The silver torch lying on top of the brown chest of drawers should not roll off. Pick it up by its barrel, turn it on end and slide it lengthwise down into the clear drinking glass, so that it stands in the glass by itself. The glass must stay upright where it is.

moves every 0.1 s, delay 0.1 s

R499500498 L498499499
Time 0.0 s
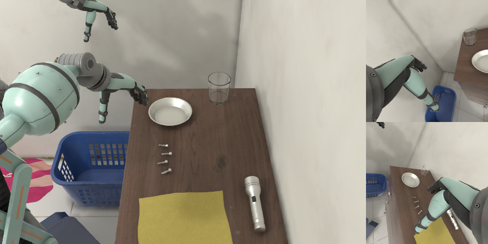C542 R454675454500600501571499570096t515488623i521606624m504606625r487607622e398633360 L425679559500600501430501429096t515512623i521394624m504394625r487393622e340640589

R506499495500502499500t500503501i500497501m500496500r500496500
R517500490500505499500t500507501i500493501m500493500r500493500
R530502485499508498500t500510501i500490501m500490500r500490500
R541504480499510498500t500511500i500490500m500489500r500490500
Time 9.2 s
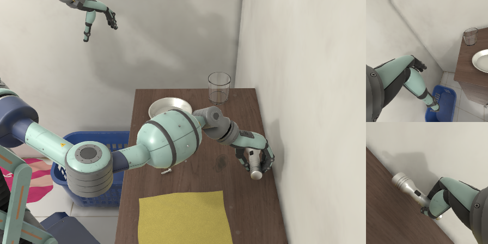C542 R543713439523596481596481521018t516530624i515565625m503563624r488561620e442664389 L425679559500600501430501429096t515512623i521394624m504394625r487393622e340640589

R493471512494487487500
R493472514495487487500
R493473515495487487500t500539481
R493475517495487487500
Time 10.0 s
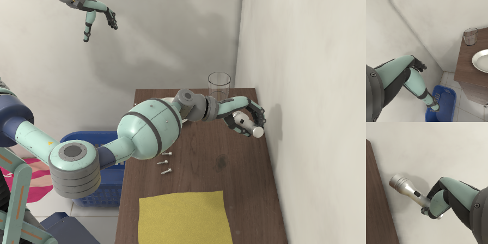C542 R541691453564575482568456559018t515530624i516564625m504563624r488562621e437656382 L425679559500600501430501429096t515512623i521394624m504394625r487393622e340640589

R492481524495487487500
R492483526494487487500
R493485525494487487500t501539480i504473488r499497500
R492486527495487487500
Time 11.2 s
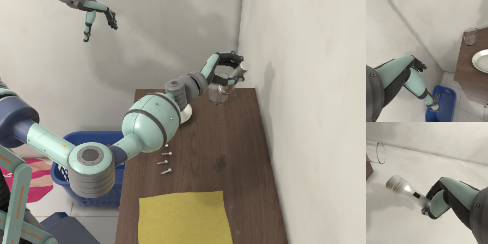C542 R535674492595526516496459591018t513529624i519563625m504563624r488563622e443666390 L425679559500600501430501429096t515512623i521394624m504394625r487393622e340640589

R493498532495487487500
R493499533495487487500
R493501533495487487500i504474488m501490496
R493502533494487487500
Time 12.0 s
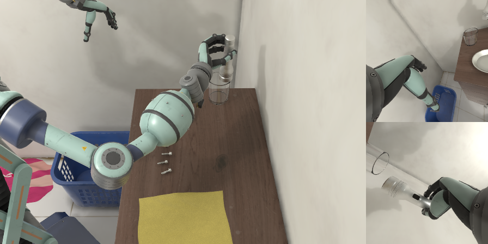C542 R530675523587496550450485585018t512529623i525562624m504563624r487565622e449685411 L425679559500600501430501429096t515512623i521394624m504394625r487393622e340640589

R494508532494488487500t505540481i496481492
R494509529495489489500t505539481i497479491r501492497
R495507524496491491500
R495506519498495495500i499477490
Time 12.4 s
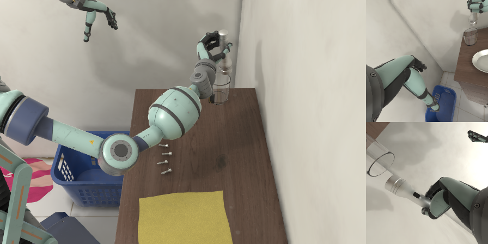C542 R528679538575487565435502576018t514530623i521563625m504563624r487564622e450692426 L425679559500600501430501429096t515512623i521394624m504394625r487393622e340640589

R495505516
R496502508
R498500501500501500500t504539481i496479491
hold
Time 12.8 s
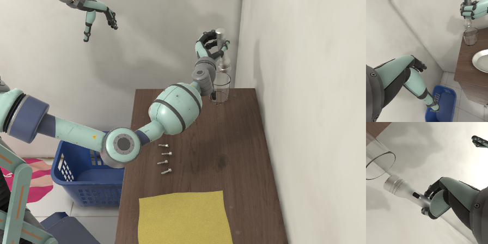C542 R527681544573485567433505574018t514530623i525563625m504563624r487564621e450693433 L425679559500600501430501429096t515512623i521394624m504394625r487393622e340640589

hold
Rt505539481i498477490
hold
R498497498
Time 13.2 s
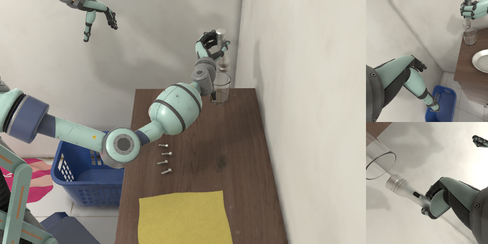C542 R527681544573486567433505574018t515530623i521563625m504563624r487563621e450693433 L425679559500600501430501429096t515512623i521394624m504394625r487393622e340640589

hold
hold
hold
R499497496497500502500
R499497496493500505500
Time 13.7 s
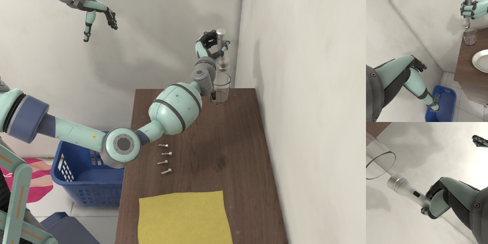C542 R527681544573486567433505574018t515530624i520563625m504563624r487562621e450693433 L425679559500600501430501429096t515512623i521394624m504394625r487393622e340640589

R498500496489500508500
R498508496488500510500
R499519496491500507500
R498530498
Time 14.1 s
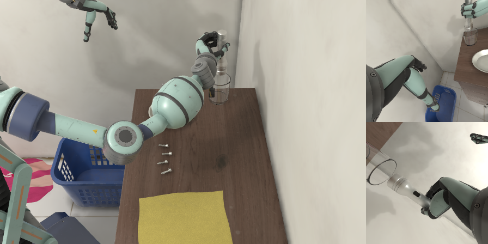C542 R527683543573502568432508573018t515530624i520563625m504563624r487562621e454684430 L425679559500600501430501429096t515512623i521394624m504394625r487393622e340640589

R498537499499500501500
R498535499i500475490m500491497r501496499
R498529498
R497522498t503539481i497477491
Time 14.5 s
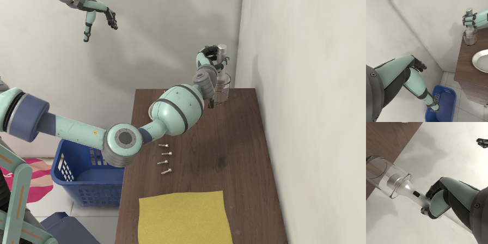C542 R528698543573507568432509573018t516530624i523563625m504563624r487562621e452689431 L425679559500600501430501429096t515512623i521394624m504394625r487393622e340640589

R498515497i490483493r500493497
R498510498
R498505498i494478491
Rt504519490i498482493m501493498r500498500
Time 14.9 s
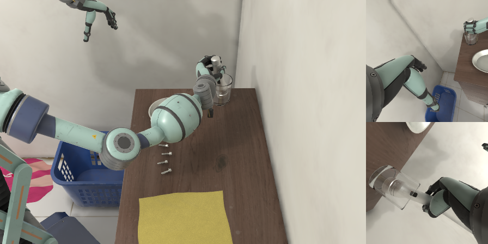C542 R528705543573507568432508573000t515551616i522556623m504556622r488559620e450694433 L425679559500600501430501429096t515512623i521394624m504394625r487393622e340640589

hold
Ri498481492m501493498
R498499498t505519489m500491497r501498500
Ri495487494
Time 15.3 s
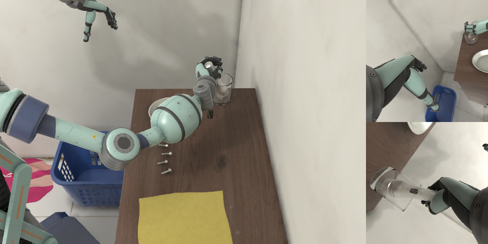C542 R527706543573507568432508573000t515554616i525550622m504555623r488557620e450694433 L425679559500600501430501429096t515512623i521394624m504394625r487393622e340640589

Rt505520488i496486494m501491496r500498500
Ri497484493m501490496r500498500
Rt507520487i498483492
Rt507521487i498482491
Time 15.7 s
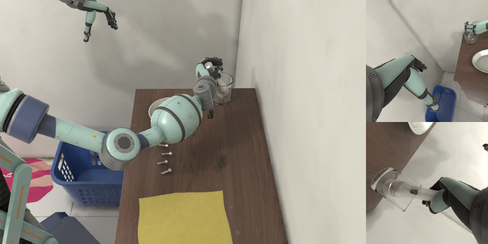C542 R527706543573507568432509573000t514554617i521551623m503554623r488554620e450694433 L425679559500600501430501429096t515512623i521394624m504394625r487393622e340640589

R498498498t507522486i498482491r500499500
R500497499t508522486m502490495
R502497500
R504497501r500499500
R506496501
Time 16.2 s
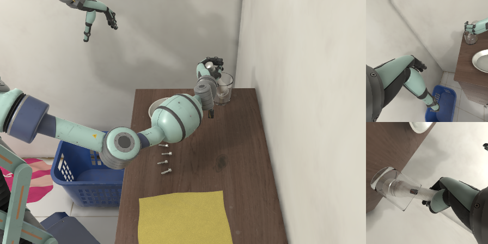C542 R528706543573507568432508573000t514555617i522551623m503554624r488553620e450694434 L425679559500600501430501429096t515512623i521394624m504394625r487393622e340640589

R508496502r500498500
R509496502
R510497502
R509498503r500498500
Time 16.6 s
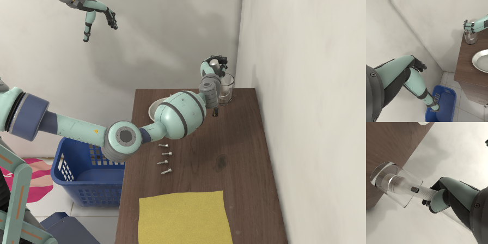C542 R532706545573507568432508573000t514555617i522551623m503553624r488552620e451693440 L425679559500600501430501429096t515512623i521394624m504394625r487393622e340640589

R508498502
R507498502
R506498501r500498499
R504497501
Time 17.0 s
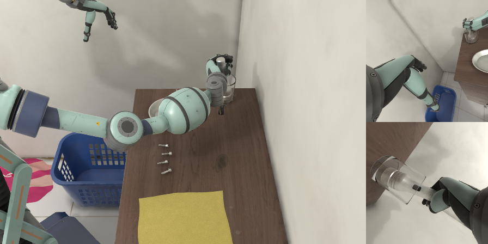C542 R537706547573507568432508572000t514555617i522551623m503553624r488550620e451690447 L425679559500600501430501429096t515512623i521394624m504394625r487393622e340640589

R501497499
R499497498
hold
hold
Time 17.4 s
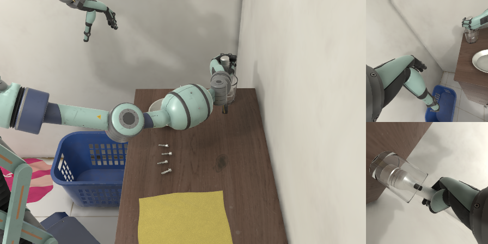C542 R539706548573507568432508572000t514555617i522550623m503553624r488549619e451688453 L425679559500600501430501429096t515512623i521394624m504394625r487393622e340640589

Rm502490495
hold
hold
hold
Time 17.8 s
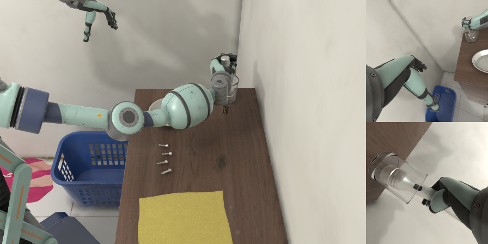C542 R540706548573507568432508573000t514555617i522550623m504554624r488549619e451688453 L425679559500600501430501429096t515512623i521394624m504394625r487393622e340640589

hold
Rr500500501
hold
R494495496
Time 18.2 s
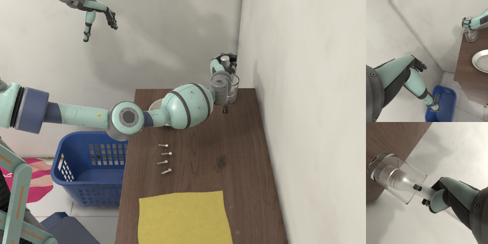C542 R540706548573507568432508572000t514555617i522550623m504554624r488549619e451687453 L425679559500600501430501429096t515512623i521394624m504394625r487393622e340640589

R494493496500500501500r500498499
R494493496501500503500
R494495496502501505500
R493498496502501507500
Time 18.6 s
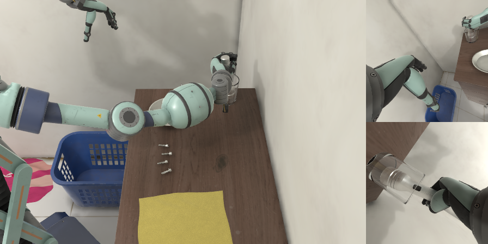C542 R539705548573509568431506572000t514555617i522550623m504554624r488548619e452687452 L425679559500600501430501429096t515512623i521394624m504394625r487393622e340640589

R493498496502500507500r500500501
R493498496502500507500
R492498496502500506500
R490498496r500498499
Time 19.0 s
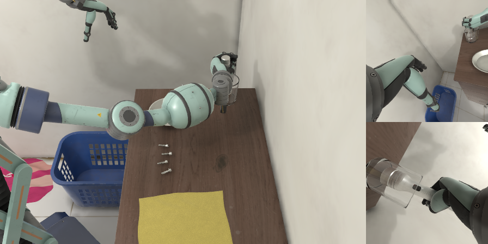C542 R539706548571514569431497572000t514555617i522550623m504554624r488548620e452687453 L425679559500600501430501429096t515512623i521394624m504394625r487393622e340640589

R487497497500501501500
R486497498
R487497498i497483492
R488497499
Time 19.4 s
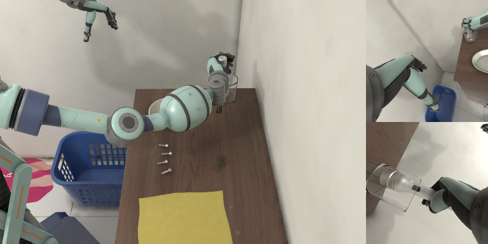C542 R536706548572515568432496573000t514555617i522550623m504553624r488547619e451689449 L425679559500600501430501429096t515512623i521394624m504394625r487393622e340640589

R488498499r501499500
R489498499i497482491
R490497498t506522486
R491497498
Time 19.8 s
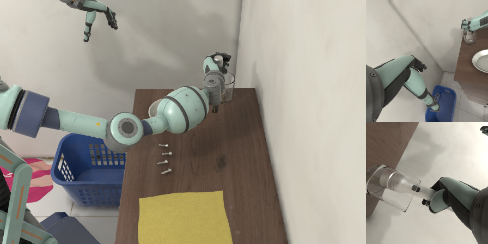C542 R533706549572515568432496573000t514555617i522551624m504553624r488547620e451691446 L425679559500600501430501429096t515512623i521394624m504394625r487393622e340640589

R494498498
R498498497501500501500t506522485
R501499497
R503500497
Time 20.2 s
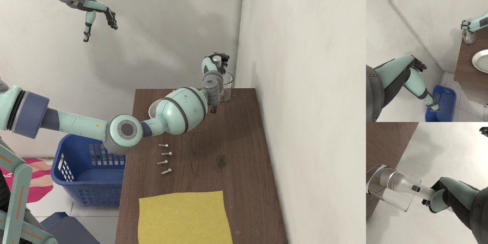C542 R532706549571515568431495573000t514555617i522551624m504554624r489547620e451692444 L425679559500600501430501429096t515512623i521394624m504394625r487393622e340640589

R502500496
R499500496
hold
R497499497r499500500
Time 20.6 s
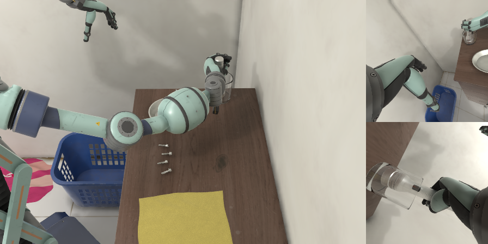C542 R534707549571515569431494572000t514555617i522551624m504554624r489546619e451691447 L425679559500600501430501429096t515512623i521394624m504394625r487393622e340640589

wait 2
Rt504515491i498488494m500493496
R497499497t501504498i499497499m500498499
Rt500499500i500501500m500501500
Rr500501500
Rt500499500i500500499m501501500
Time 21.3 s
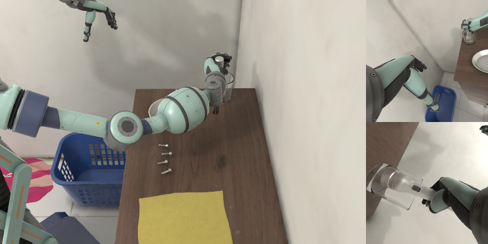C542 R534707549571515568431494573000t514554617i523553624m504555624r488547620e451691447 L425679559500600501430501429096t515512623i521394624m504394625r487393622e340640589

Rt500498501i499500500m501501500r500502500
Rt499495500i500504500m500504500r500504500
Rt499482504i501510501m500508500r500512501
R497498497500501499500t500470506i500517502m500512501r500518501
Rt500469507i500516502m500512501r500519501
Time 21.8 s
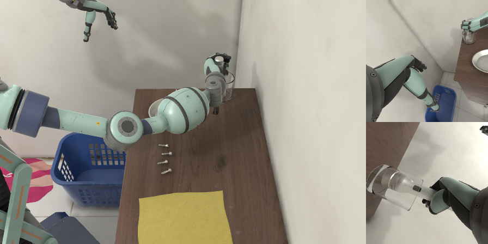C542 R534707549571516568431494573000t514552616i523556624m504557624r487552620e451691447 L425679559500600501430501429096t515512623i521394624m504394625r487393622e340640589

Rt500478504i498513501m500513501
Rt500485502i499511501m500512501r500513501
Rt500488501i499511500m500513500r500513501
Rt501490501i499509499m500511500r500513501
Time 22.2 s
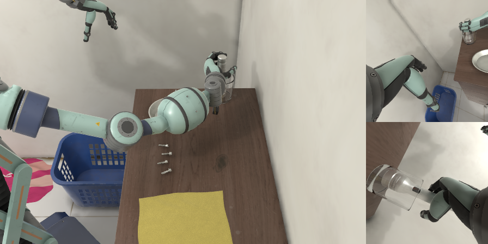C542 R534707549572515568432495573040t514520624i522575626m504574625r487572621e451691447 L425679559500600501430501429096t515512623i521394624m504394625r487393622e340640589

Rr500508500
hold
R497498497500500500500
hold
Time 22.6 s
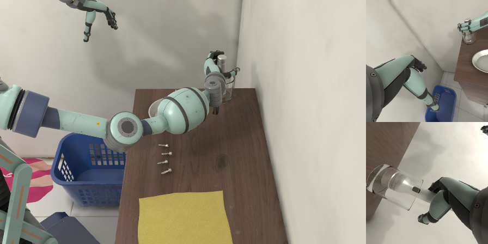C542 R534707548572515568432495573060t515510624i521584625m504584625r487585622e451691447 L425679559500600501430501429096t515512623i521394624m504394625r487393622e340640589

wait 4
R497498498
hold
hold
R493496496
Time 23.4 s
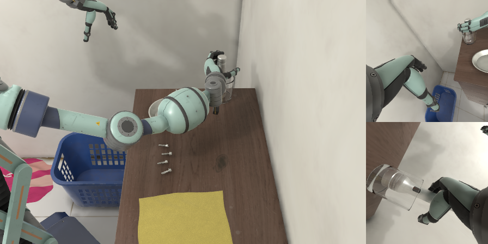C542 R534707549571515568432495573060t515509624i521584625m504584625r487585622e451691447 L425679559500600501430501429096t515512623i521394624m504394625r487393622e340640589

R488493494
R483490490
R480486486
R476481481
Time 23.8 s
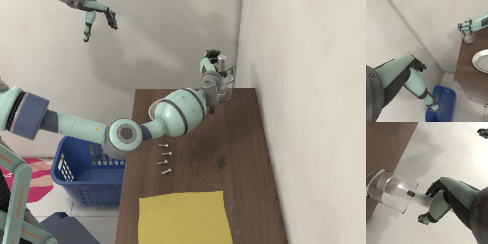C542 R529705547572515568432495573060t515509624i521584625m504585625r487585622e451692441 L425679559500600501430501429096t515512623i521394624m504394625r487393622e340640589

R474474477
R475469477
R477467478
R482470483
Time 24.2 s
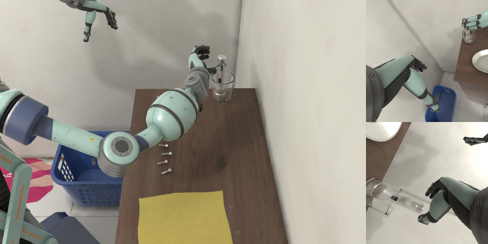C542 R520694538572515568432495573060t515509624i521584625m504585625r487585622e451688423 L425679559500600501430501429096t515512623i521394624m504394625r487393622e340640589

R486475487
R491481491
R494486493
R496492496
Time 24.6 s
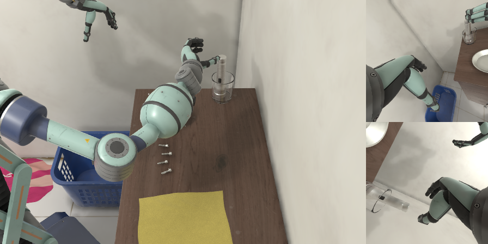C542 R515685533572515568432495573060t515509624i521584625m504585625r487585622e451681413 L425679559500600501430501429096t515512623i521394624m504394625r487393622e340640589

hold
hold
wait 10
R499498498
hold
